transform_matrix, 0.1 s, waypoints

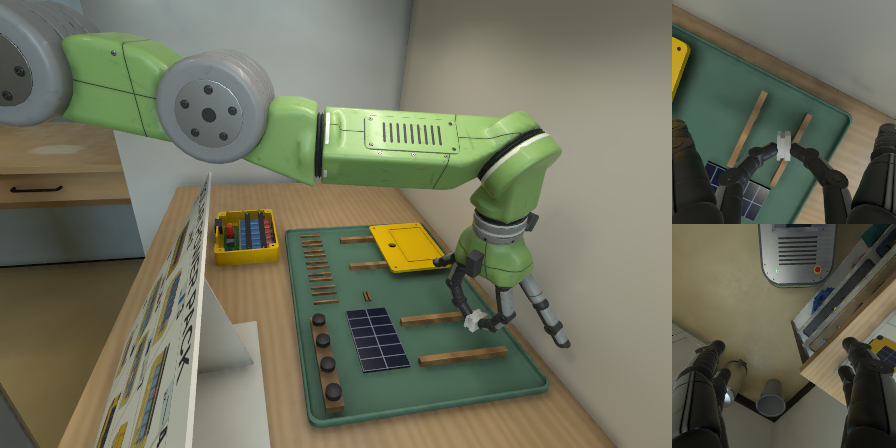R 378 -90 946, 0 0 -100, 0 100 0, 126, tips 18 -74 147, 18 74 147, -18 74 147, -18 -74 147. L 557 637 873, 6 20 -98, 96 -27 0, 126, tips 18 102 129, 18 -104 128, -18 -13 146, -18 13 146. Base. Camera 628 169 1237, -53 69 -49, 78 63 5
right matrix: -1.000 0.000 -0.002 0.378 0.000 1.000 0.000 -0.090 0.002 0.000 -1.000 0.946; gripper: 0.126; thumb: 0.018 -0.074 0.147; index: 0.018 0.074 0.147; middle: -0.018 0.074 0.147; ring: -0.018 -0.074 0.147
left matrix: 0.260 0.964 0.055 0.557 0.942 -0.265 0.203 0.637 0.211 -0.001 -0.978 0.873; gripper: 0.126; thumb: 0.018 0.102 0.129; index: 0.018 -0.104 0.128; middle: -0.018 -0.013 0.146; ring: -0.018 0.013 0.146
base: 0.000 0.000 0.000

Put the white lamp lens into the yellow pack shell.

right matrix: -1.000 0.000 -0.001 0.377 0.000 1.000 0.000 -0.090 0.001 0.000 -1.000 0.947
left matrix: 0.213 0.976 0.046 0.502 0.954 -0.218 0.208 0.692 0.213 0.000 -0.977 0.877; gripper: 0.125; thumb: 0.018 0.102 0.130; middle: -0.018 0.006 0.138; ring: -0.018 -0.006 0.138
